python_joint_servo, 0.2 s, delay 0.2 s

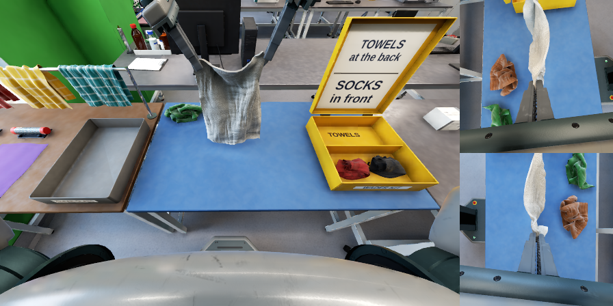R joints 122 32 -101 87 -55 84 -28, 624 -115 456, 1 28 -96, 99 -13 -2, 4. L joints 137 29 -132 94 -32 56 -49, 628 100 424, 6 -43 -90, -100 -8 -3, 3. Torso joints 739. Base. Head 0 54. Camera 129 0 653, 58 0 -82, 0 -100 0
right.servo_j([2.123, 0.557, -1.761, 1.520, -0.963, 1.466, -0.490])
right.gripper.move(0.004)
left.servo_j([2.390, 0.503, -2.310, 1.639, -0.555, 0.980, -0.850])
left.gripper.move(0.003)
torso.move(0.739)
base.move(0.000, 0.000, 0.000)
head.move(0.000, 0.949)

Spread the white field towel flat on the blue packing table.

right.servo_j([2.096, 0.573, -1.735, 1.523, -0.966, 1.460, -0.599])
left.servo_j([2.375, 0.457, -2.238, 1.525, -0.603, 1.193, -0.873])
left.gripper.move(0.001)
